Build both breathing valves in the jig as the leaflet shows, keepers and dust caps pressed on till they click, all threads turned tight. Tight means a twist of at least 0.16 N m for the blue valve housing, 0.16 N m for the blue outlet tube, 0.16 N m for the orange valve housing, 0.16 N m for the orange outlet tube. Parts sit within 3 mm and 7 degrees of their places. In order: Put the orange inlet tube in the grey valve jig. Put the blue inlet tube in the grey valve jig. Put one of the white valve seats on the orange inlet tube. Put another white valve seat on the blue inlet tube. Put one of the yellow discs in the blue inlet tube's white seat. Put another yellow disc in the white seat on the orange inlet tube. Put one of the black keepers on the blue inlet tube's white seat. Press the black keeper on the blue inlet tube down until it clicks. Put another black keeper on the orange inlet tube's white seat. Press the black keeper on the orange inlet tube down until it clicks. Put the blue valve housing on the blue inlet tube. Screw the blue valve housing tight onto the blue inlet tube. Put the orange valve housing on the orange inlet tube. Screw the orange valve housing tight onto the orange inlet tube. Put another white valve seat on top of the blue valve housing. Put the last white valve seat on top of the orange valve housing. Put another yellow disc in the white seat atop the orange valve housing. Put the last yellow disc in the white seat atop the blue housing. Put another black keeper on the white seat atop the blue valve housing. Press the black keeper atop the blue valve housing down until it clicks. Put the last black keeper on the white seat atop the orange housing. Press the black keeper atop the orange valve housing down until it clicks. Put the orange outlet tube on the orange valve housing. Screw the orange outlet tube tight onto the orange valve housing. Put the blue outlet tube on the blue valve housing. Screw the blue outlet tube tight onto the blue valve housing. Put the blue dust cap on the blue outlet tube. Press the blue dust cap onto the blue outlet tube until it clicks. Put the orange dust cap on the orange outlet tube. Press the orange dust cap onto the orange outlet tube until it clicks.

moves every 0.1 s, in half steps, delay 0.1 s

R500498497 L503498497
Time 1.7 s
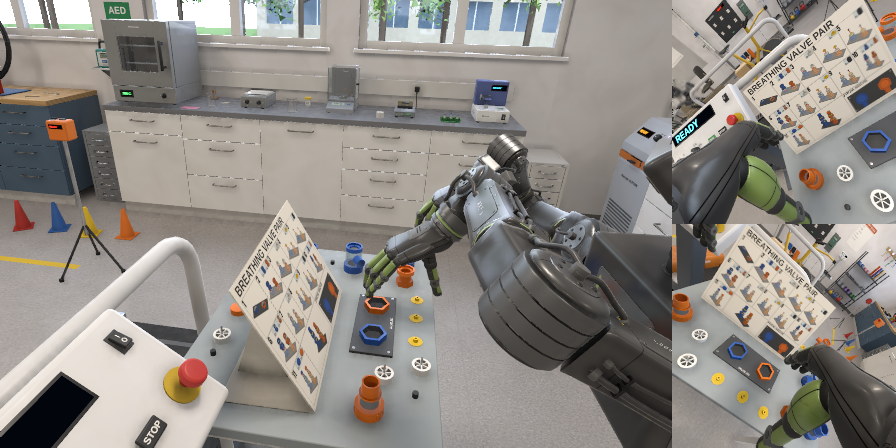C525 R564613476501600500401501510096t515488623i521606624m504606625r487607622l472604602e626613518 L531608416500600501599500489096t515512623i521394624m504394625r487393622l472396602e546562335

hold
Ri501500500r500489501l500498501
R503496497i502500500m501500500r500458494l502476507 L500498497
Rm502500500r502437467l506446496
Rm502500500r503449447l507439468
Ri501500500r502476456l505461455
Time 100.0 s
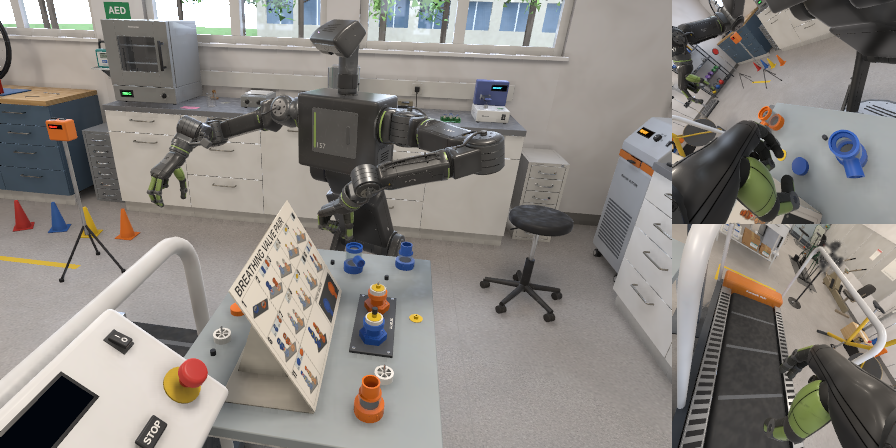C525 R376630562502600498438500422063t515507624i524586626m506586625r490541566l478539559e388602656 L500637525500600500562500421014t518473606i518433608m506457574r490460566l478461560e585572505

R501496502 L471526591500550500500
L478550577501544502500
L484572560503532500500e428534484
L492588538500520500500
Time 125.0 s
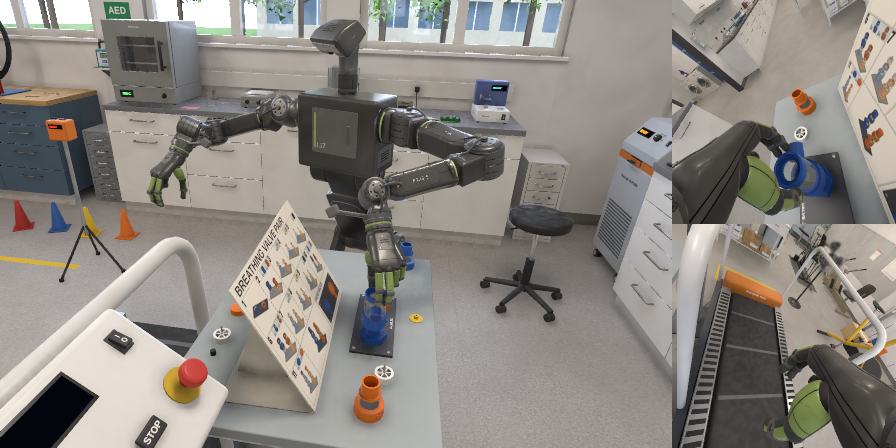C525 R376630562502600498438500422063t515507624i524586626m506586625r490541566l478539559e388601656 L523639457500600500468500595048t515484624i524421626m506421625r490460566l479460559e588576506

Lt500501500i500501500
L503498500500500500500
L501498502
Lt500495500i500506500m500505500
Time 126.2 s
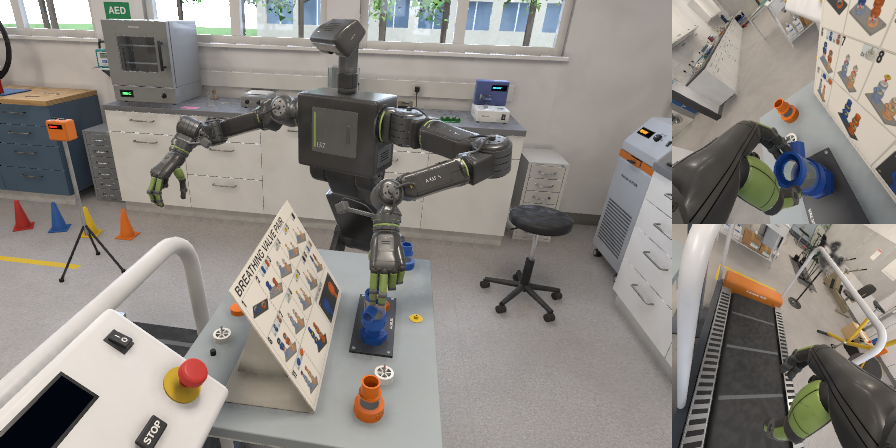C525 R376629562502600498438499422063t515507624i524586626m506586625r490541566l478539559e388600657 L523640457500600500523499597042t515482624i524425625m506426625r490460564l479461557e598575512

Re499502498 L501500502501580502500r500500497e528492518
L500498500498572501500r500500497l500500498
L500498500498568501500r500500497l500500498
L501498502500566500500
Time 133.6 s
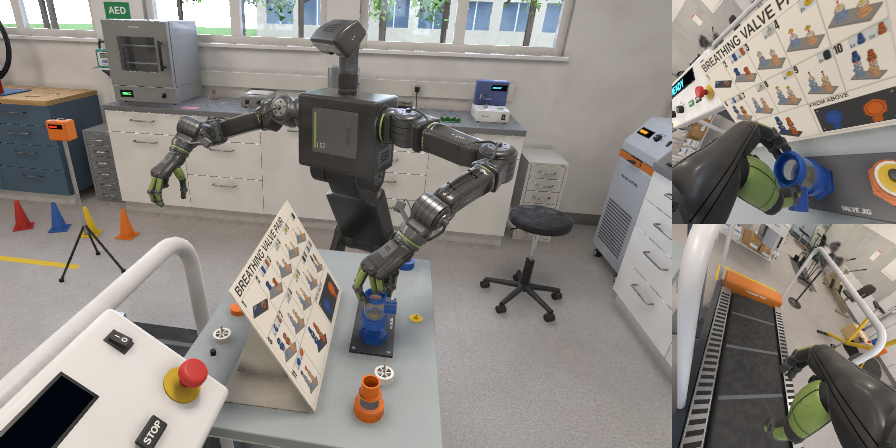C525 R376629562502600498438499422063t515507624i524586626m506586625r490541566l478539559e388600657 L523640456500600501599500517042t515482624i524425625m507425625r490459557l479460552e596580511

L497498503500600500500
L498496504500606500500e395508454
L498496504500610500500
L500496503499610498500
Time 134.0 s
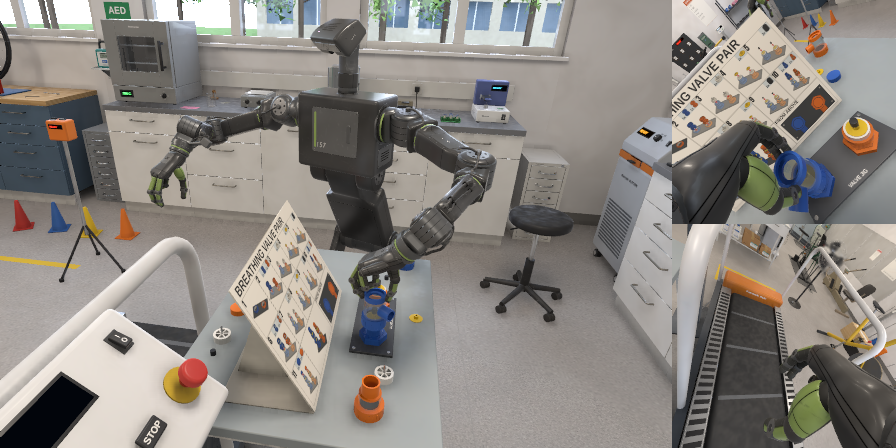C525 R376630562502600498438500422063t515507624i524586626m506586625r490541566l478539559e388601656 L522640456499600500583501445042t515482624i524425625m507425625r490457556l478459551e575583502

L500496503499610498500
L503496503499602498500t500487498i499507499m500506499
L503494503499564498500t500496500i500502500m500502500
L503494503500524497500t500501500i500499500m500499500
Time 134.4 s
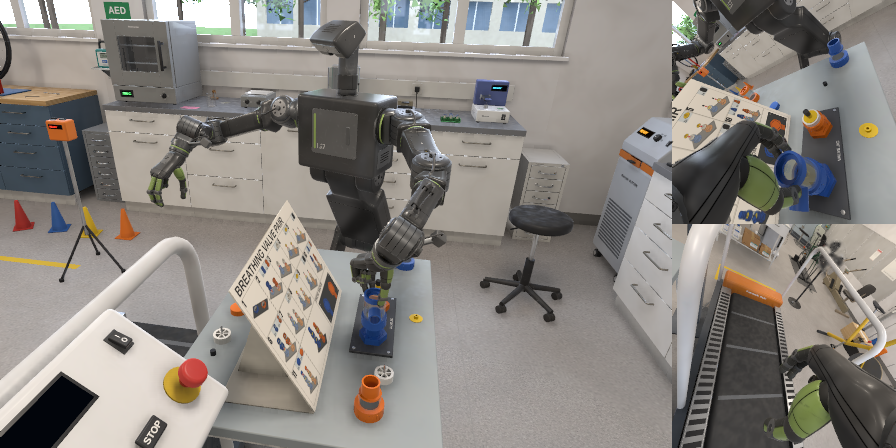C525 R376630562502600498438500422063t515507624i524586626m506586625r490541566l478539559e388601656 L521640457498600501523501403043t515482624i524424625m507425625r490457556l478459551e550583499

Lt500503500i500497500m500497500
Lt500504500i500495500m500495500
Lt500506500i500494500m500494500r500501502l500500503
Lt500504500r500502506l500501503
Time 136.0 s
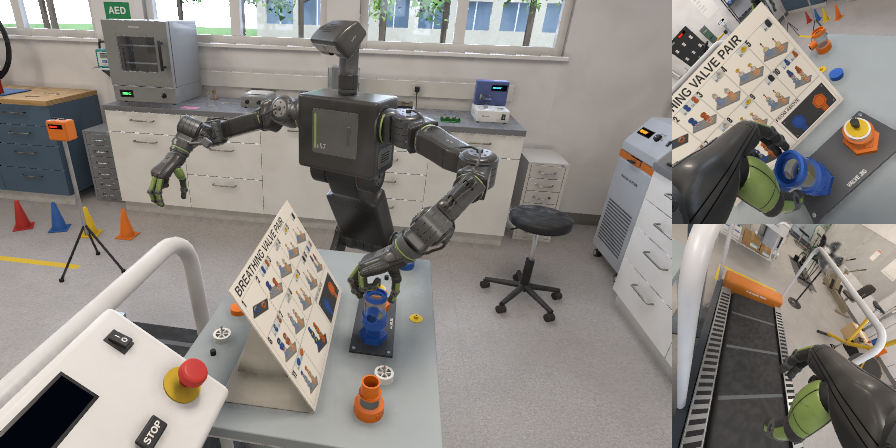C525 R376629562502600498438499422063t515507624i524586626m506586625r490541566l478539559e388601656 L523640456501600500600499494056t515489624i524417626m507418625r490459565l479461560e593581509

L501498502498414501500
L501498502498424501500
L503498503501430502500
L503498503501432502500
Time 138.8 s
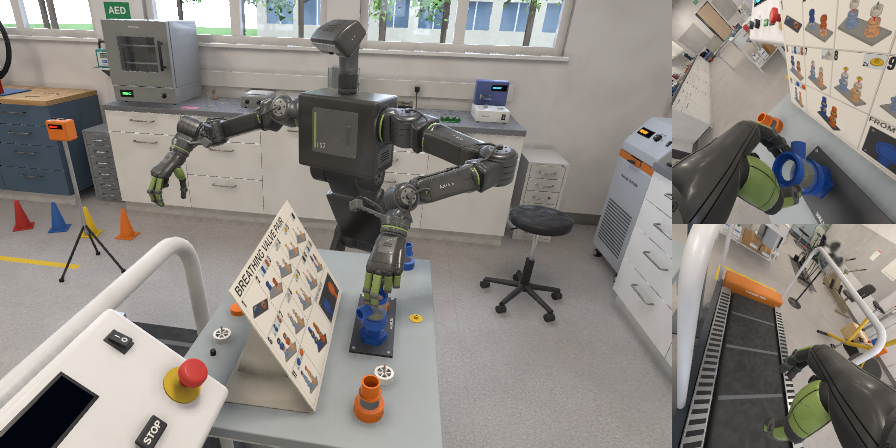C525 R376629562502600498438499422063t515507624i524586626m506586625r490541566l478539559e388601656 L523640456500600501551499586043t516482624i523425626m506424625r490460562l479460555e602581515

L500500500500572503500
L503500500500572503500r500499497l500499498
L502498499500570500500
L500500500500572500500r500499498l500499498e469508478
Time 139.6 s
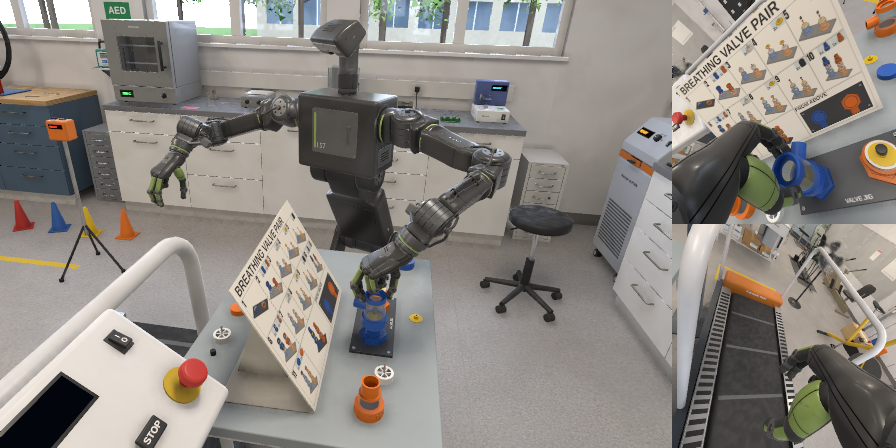C525 R376630562502600498438499422063t515507624i524586626m506586625r490541566l478539559e388602656 L522640456500600501600500490043t515482624i523425626m506424625r490458556l478458551e590584508

L498498501500608500500
L497498503500610500500
L500498503499610498500
L501498504500610497500
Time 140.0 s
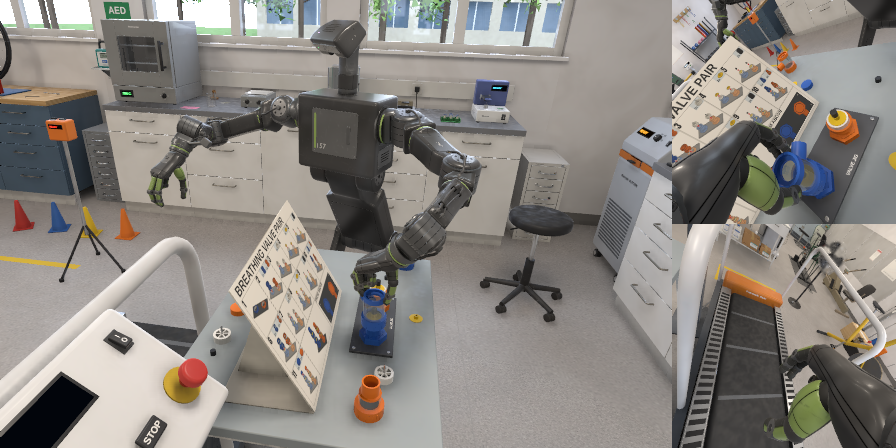C525 R376630562502600498438499422063t515507624i524586626m506586625r490541566l478539559e388602656 L522640456499600500562501422043t515482624i523425626m506424625r490458556l478458551e563585500

L501496504500586497500t499491499i500505499m500503499
L501496504500542497500t500501500i500501500m500501500
Lt500502500i500498500m500498500
Lt500504500i500496500m500496500
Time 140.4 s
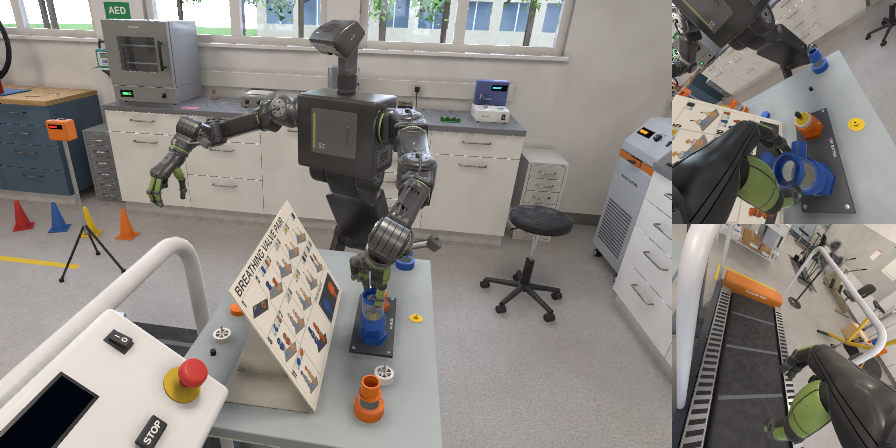C525 R376630562502600498438500422063t515507624i524586626m506586625r490541566l478539559e388601656 L521641456499600501518501402045t515484625i524425626m506424625r490458556l478458551e547584499

Lt500505500i500492500m500493500r500501502l500501501
Lr500501506l501503503
Lt500502500i500497500m500498500r500501505l500501504
Ll500501503
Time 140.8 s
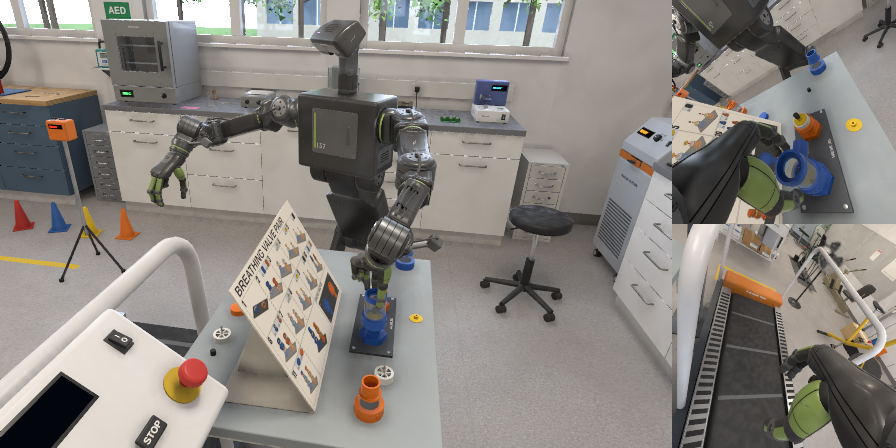C525 R376630562502600498438499422063t515507624i524586626m506586625r490541566l478539559e388601656 L522640456500600501518501402057t515489625i524417626m506417625r490459560l478460553e547584499

Lr500500502l500501505
Lr500500502
L503498503500476500500r500500502l501500504
L503498503500432500500r500500502l501500502e591500501
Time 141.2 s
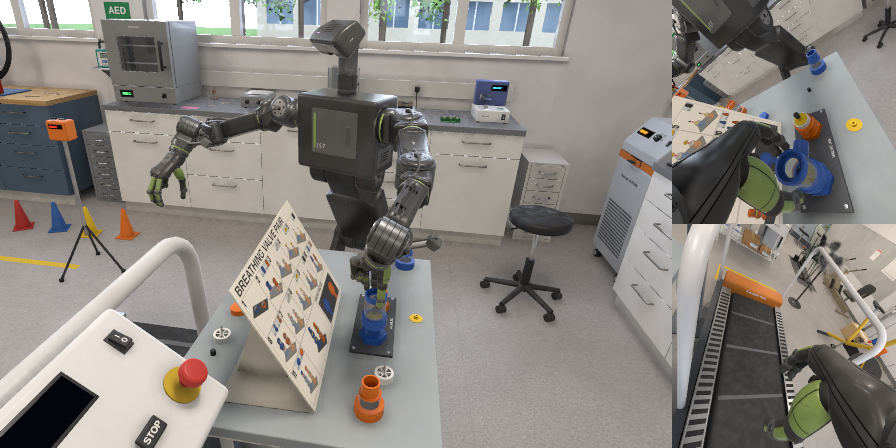C525 R376630562502600498438500422063t515507624i524586626m506586625r490541566l478539559e388601656 L522640456500600500520500402056t515489625i524417626m506418625r490459563l478461558e550584499

L504500502498402501500r500500502
L505500503498392501500r500500502
L504498502498390501500
L504496502500390503500e621494541
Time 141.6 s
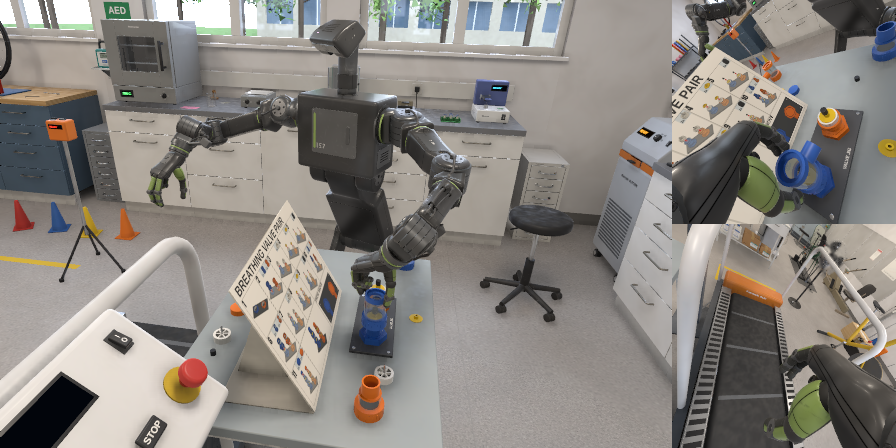C525 R376630562502600498438500422063t515507624i524586626m506586625r490541566l478539559e388601656 L522641456501600500579499439056t515489625i524417626m506418625r490459565l479461559e579585503

L501496502500394503500
L501498504500400503500
L501500504500408500500
L503498503500418500500
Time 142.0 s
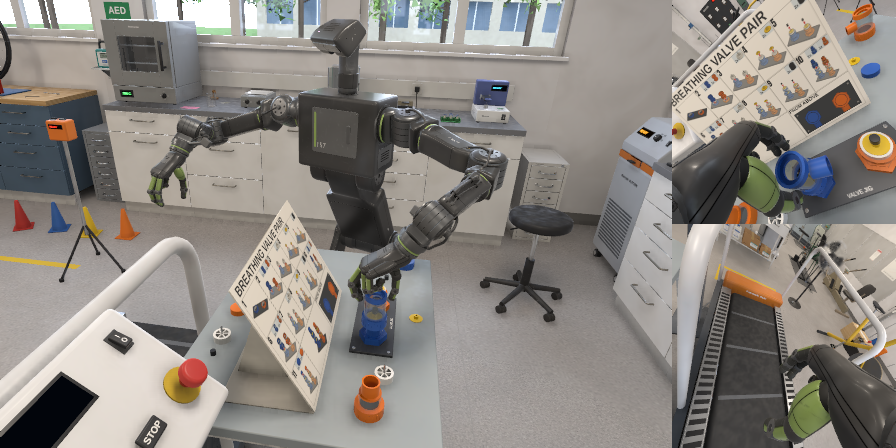C525 R376630562502600498438500422063t515507624i524586626m506586625r490541566l478539559e388601656 L523640456501600501599499512056t515489625i524417626m506418625r490459565l479461559e598582512

L501496502498426501500
L503498503498430501500
L501498504500430500500
L500498503500430500500
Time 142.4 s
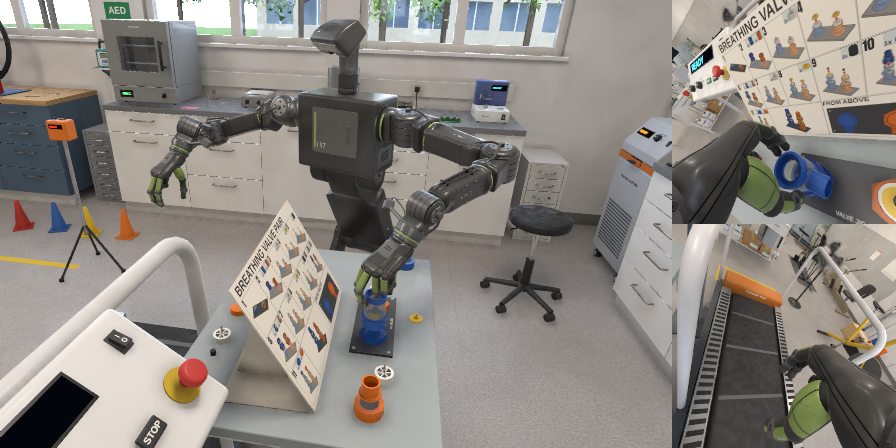C525 R376630562502600498438500422063t515507624i524586626m506586625r490541566l478539559e388601656 L523640456500600501578499562056t515489625i524417626m506418625r490459565l479461559e603580515

L501498502499428498500e491518495
L501498502499416498500e480530488
L501498502499404498500t500497500i500503500m500503501
L500496500497394500500t500496500i500502500m500502500
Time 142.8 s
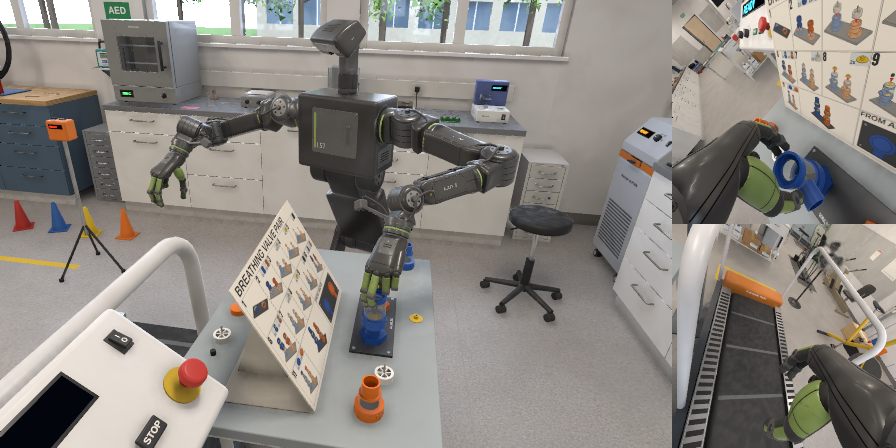C525 R376630562502600498438499422063t515507624i524586626m506586625r490541566l478539559e388601656 L523640457500600501530499595056t515489625i524418626m506418625r490459565l479461559e598584513

L500496500497394500500t500498500m500502500
L501498502499428498500t500495499i500503499m500503499
L501498502500470497500t500489499i499506499m500506499r500500498l500499498
Lt499500500i500501500m500500501r500500501l500499500
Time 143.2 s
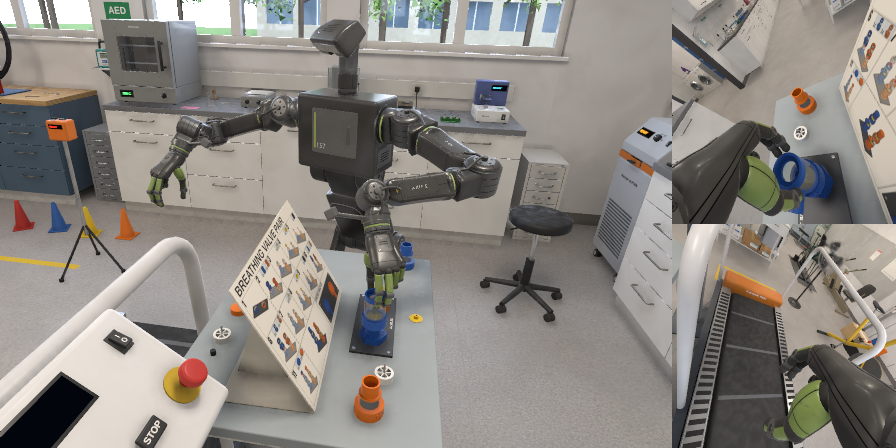C525 R376630562502600498438500422063t515507624i524586626m506586625r490541566l478539559e388601656 L523640456500600500469500595048t515484624i524421625m506421625r490459565l479461559e588588507

Lt500503500m500498500l500500501
Lt500504500i500498500m500498500
Li500499500
hold
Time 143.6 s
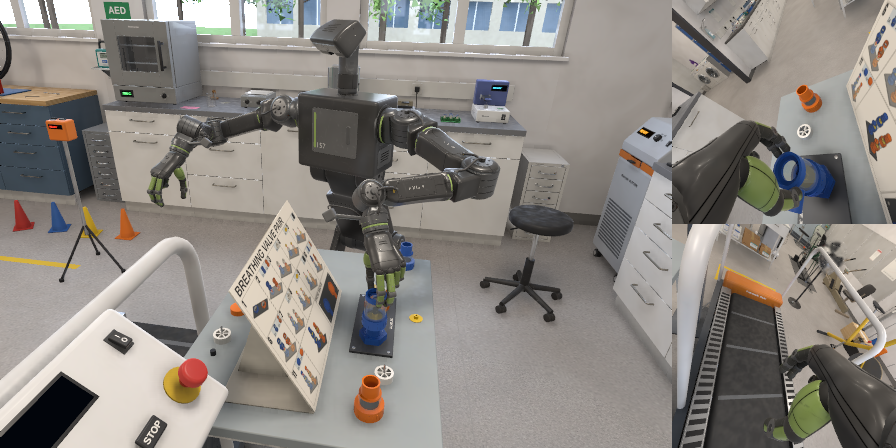C525 R376630562502600498438499422063t515507624i524586626m506586625r490541566l478539559e388601656 L523640456500600500468500595050t515486624i524421625m506420625r490459566l478461560e588588507

hold
Lt500495500i500505500m500505500
hold
Lt500495500i500505500m500505500
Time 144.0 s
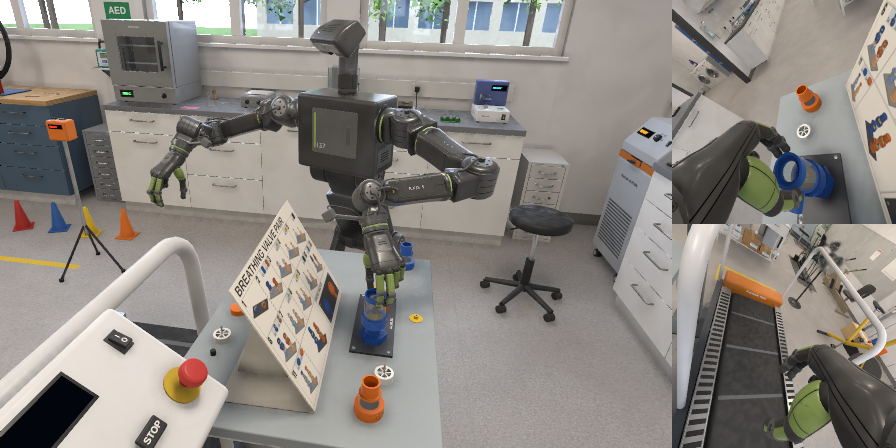C525 R376630562502600498438499422063t515507624i524586626m506586625r490541566l478539559e388601656 L523640456500600500468500595045t515484624i524424625m506424625r490459566l478461560e588588507

L501498502500508503500t500499500i500501500m499500500
L501500502501546502500t500493499i500503499m500502499r500500499l501500499
L503500503501586502500t501486498i499506499m500505499r500500497l501500497
L504498502501602502500t501482497i499508499m500508498
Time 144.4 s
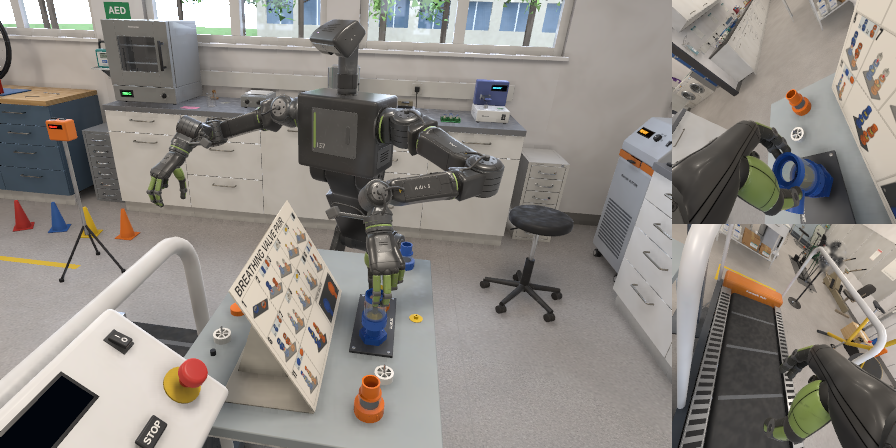C525 R376630562502600498438500422063t515507624i524586626m506586625r490541566l478539559e388601656 L523641457500600501501499600044t516483624i524425625m506424625r490459565l479461559e595586511

L503498500500604503500r500500497l501500497e551476531
L502500499500594503500t500483497i499509499m500509498r500500497l501500497
L502498499498580501500
L502498499498574501500r500500497l500500498
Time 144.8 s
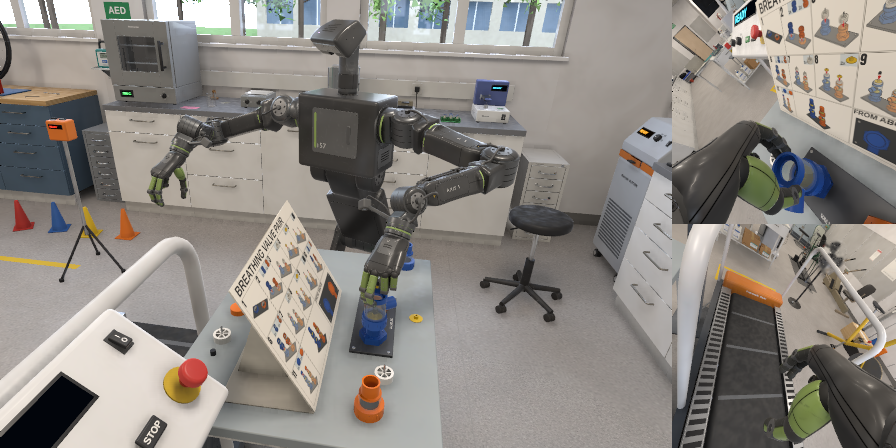C525 R376630562502600498438499422063t515507624i524586626m506586625r490541566l478539559e388601656 L523640457500600501565499576042t516482624i523425625m506425625r490460561l479461555e603583516

L500498497501572502500r500500497l500500498
L500498497501572502500
L500498500500574503500t499483497r500499497l500499498
L498498501500582503500e460504473
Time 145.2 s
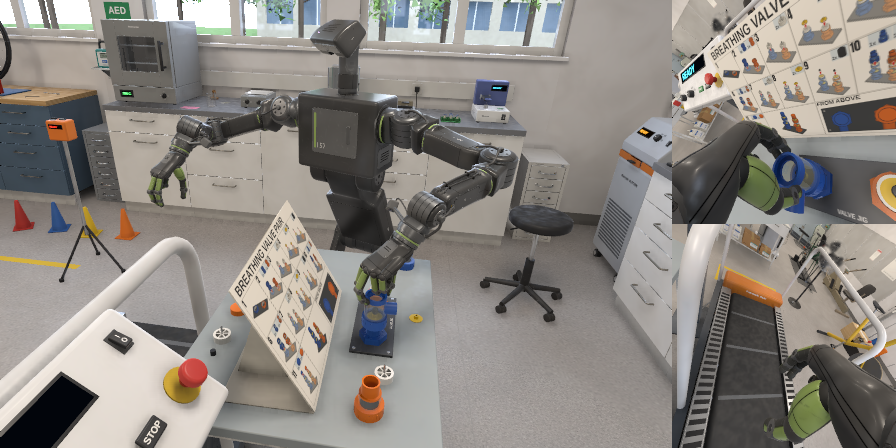C525 R376630562502600498438499422063t515507624i524586626m506586625r490541566l478539559e388601656 L523640456500600501595500532042t516482624i523425625m506425625r490460558l479460553e600585514

L498498501498590501500
L497498500498598501500r500499499l500499499
L498498501500606500500
L497498503500610500500
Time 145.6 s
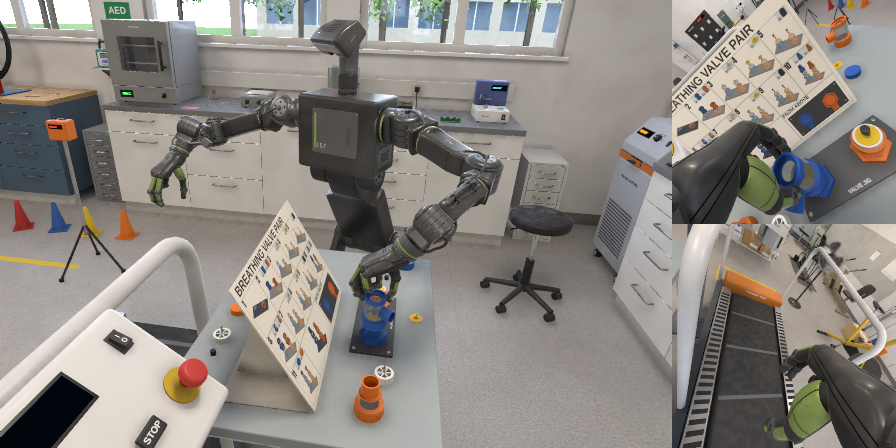C525 R376630562502600498438499422063t515507624i524586626m506586625r490541566l478539559e388602656 L522641456500600500592500461042t515482624i523426625m506425625r490458557l478459552e584587505

L498498504500610500500r499499499l500499499
L500498503499610498500
L501498504500610497500
L501496504500582497500t500492499i500504499m500504499
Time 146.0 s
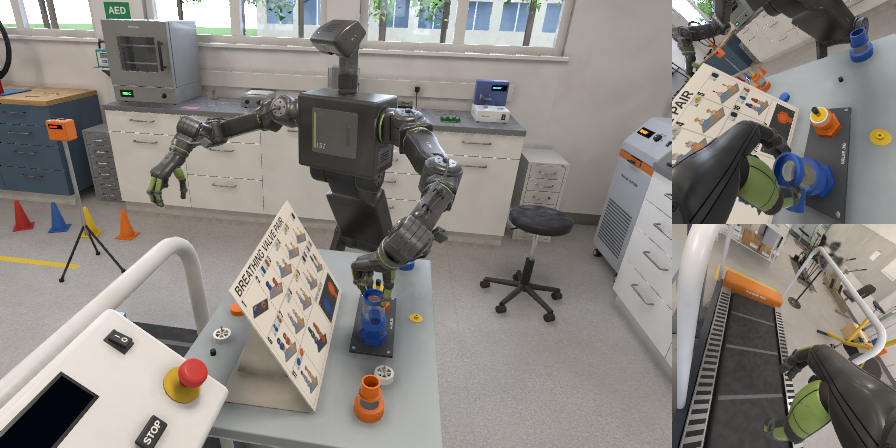C525 R376630562502600498438500422063t515507624i524586626m506586625r490541566l478539559e388601656 L522641456498600500534501406042t515482624i523426625m506425625r490458556l478458551e554586499

L501496504500538497500t500501500i500499500m500499500r501500501l500501501
L505496503t500502500i500498500m500498500
Lt500504500i500496500m500496500
Lt500506500i500493500m500494500r500501502l501500501
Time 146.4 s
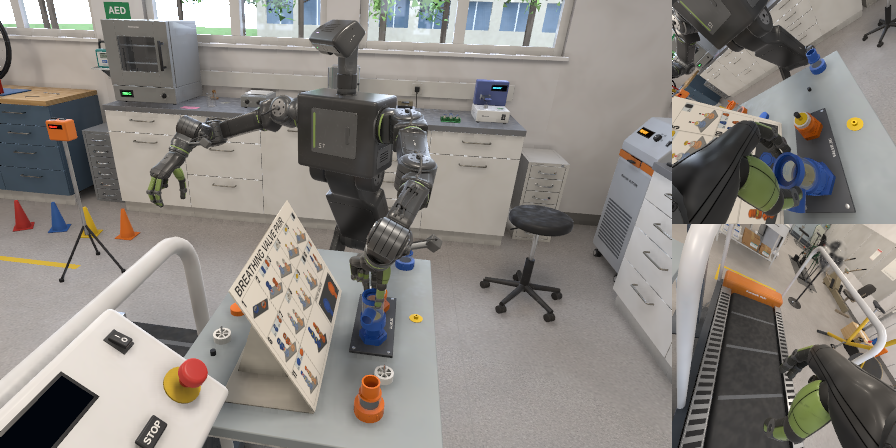C525 R376630562502600498438500422063t515507624i524586626m506586625r490541566l478539559e388601656 L522641456499600501518501402048t515485624i524423625m506422625r491458557l478459552e548585499

Lt500505500r499500504l500500503
Lt500502500i500497500r499501504l501501503
Ll501503504
Lr500502504l501502503
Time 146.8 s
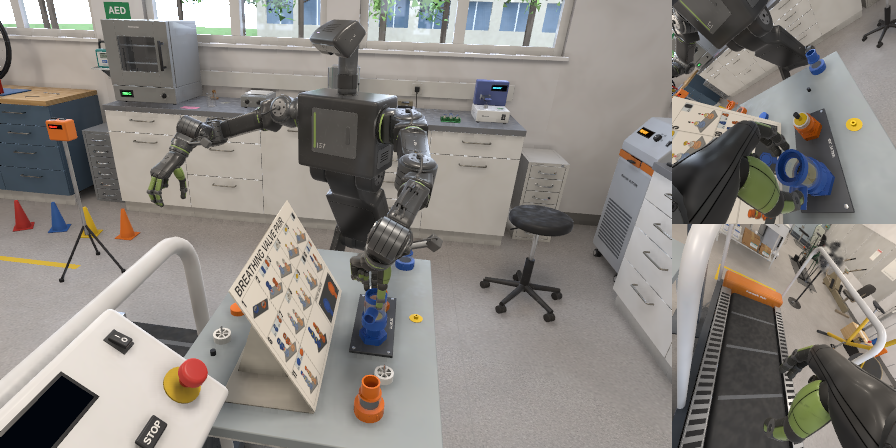C525 R376630562502600498438500422063t515507624i524586626m506586625r490541566l478539559e388601656 L522641456500600500518501402057t515489624i524418625m506417625r490459561l479460555e548585499

Ll501501503
L503498503500472500500r500501503e534498501
L503500503500428500500r500500502l500500502
L507500502500398500500
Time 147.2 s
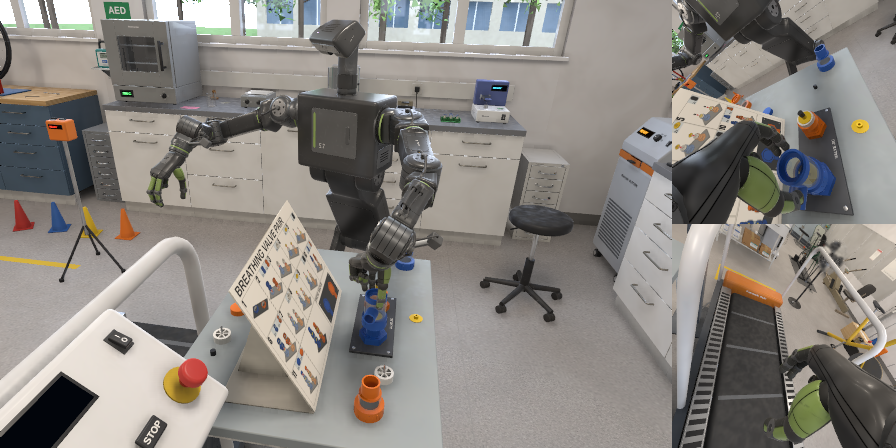C525 R376630562502600498438500422063t515507624i524586626m506586625r490541566l478539559e388601656 L521641456500600500541500409057t515489624i524418625m506417625r490460565l479462558e557585499

L506498501498390501500r500500501e640512523
L504496502498390501500l500499501
L503496503500390503500
L501498502500394503500e605488546
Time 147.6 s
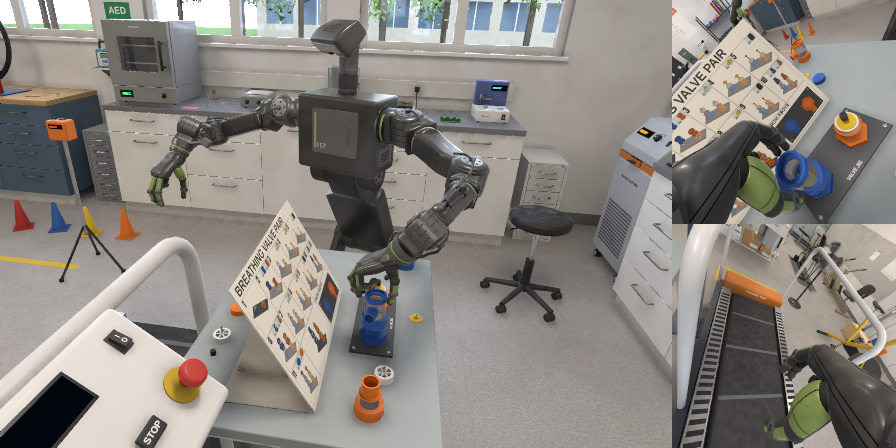C525 R377630562502600498438500422063t515507624i524586626m506586625r490541566l478539559e388601656 L522641456501600500595499468057t515489624i524418625m506417625r490460566l478461559e586587506

L501498502498398501500
L503496503498406501500
L503498503498416501500
L503498503500424500500
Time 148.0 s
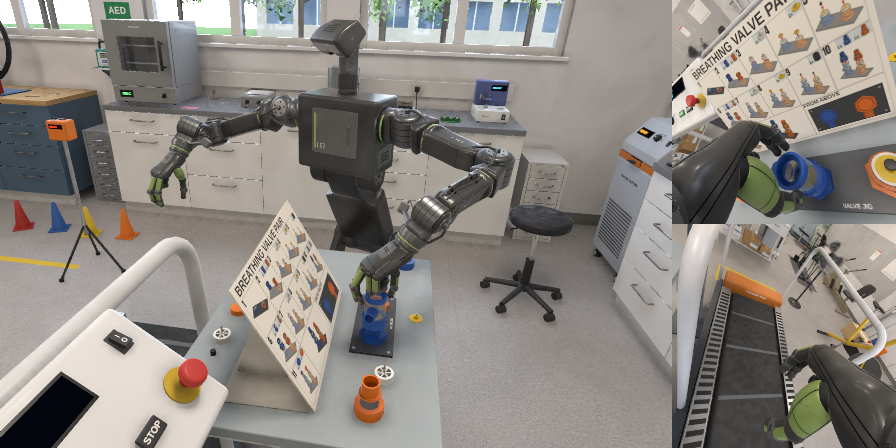C525 R376630562502600498438499422063t515507624i524586626m506586625r490541566l478539559e388601656 L523641456501600500593499537057t515489624i524418625m506417625r490460566l478461560e600583514

L503498503500428500500
L501498502500428500500
L500498503500428500500e497514500
L500496503498422501500e489530496
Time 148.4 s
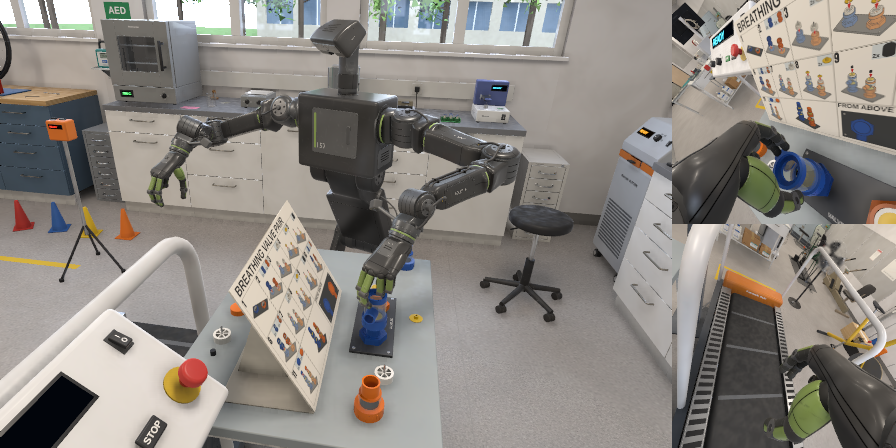C525 R376630562502600498438500422063t515507624i524586626m506586625r490541566l478539559e388601656 L523641456500600501561499579057t515489624i524418625m506417625r490460566l478461560e602583515

L501498502497410500500
L502498499499400498500t500498500m500501500
L500496500499394498500t500493500i500503500m500503500r500499499l500500499
L500496503499404498500t500499500i500501500m500501500r500499500l501500500
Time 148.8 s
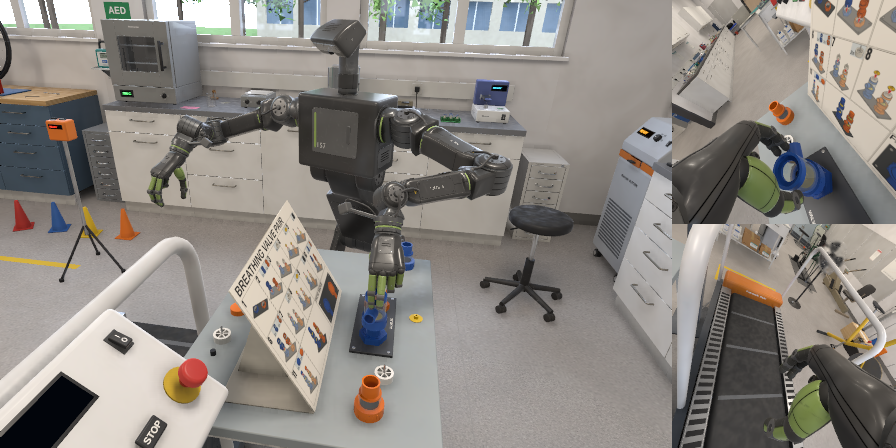C525 R376630562502600498438499422063t515507624i524586626m506586625r490541566l478539559e388601656 L523641457499600501493499600054t515487624i524418625m506418625r490460565l478461560e593589510

L501496502499444498500t500493499i500504499m500504499r500500499l501500499
Lt500501500i500501500m500502500r500500501l500500501
L504498502i500501500m500501500
hold
